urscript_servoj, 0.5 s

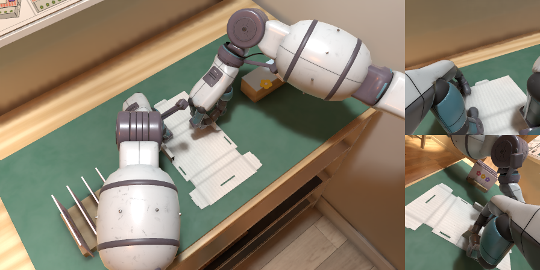R joints 51 27 -35 78 76 -81 -65, 706 -125 840, 0 4 -100, 1 100 4, 0, tips 25 49 132, 28 67 133, 9 56 79. L joints 46 13 -38 80 20 -57 44, 803 -26 809, 4 -34 -94, -100 -2 -3, 20, tips 26 -30 131, 25 -87 134, 9 -54 91. Torso joints 537. Base. Camera 301 190 1579, 44 -31 -84, -61 -79 -2
servoj([0.8920, 0.4715, -0.6097, 1.3687, 1.3277, -1.4142, -1.1356]) # right
rq_move(255) # right
set_thumb([0.025, 0.049, 0.132]) # right
set_index([0.028, 0.067, 0.133]) # right
set_middle([0.009, 0.056, 0.079]) # right
servoj([0.8073, 0.2291, -0.6635, 1.3976, 0.3459, -0.9973, 0.7617]) # left
rq_move(213) # left
set_thumb([0.026, -0.030, 0.131]) # left
set_index([0.025, -0.087, 0.134]) # left
set_middle([0.009, -0.054, 0.091]) # left
set_torso([0.537])
set_base([0.000, 0.000, 0.0000])

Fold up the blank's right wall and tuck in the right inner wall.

servoj([0.8978, 0.4779, -0.6203, 1.3860, 1.3072, -1.4201, -1.1161]) # right
set_thumb([0.027, 0.062, 0.125]) # right
set_index([0.031, 0.055, 0.127]) # right
set_middle([0.009, 0.056, 0.078]) # right
servoj([0.8035, 0.2273, -0.6656, 1.3873, 0.3389, -0.9818, 0.7603]) # left
rq_move(208) # left
set_thumb([0.024, -0.028, 0.133]) # left
set_index([0.025, -0.087, 0.135]) # left
set_torso([0.536])
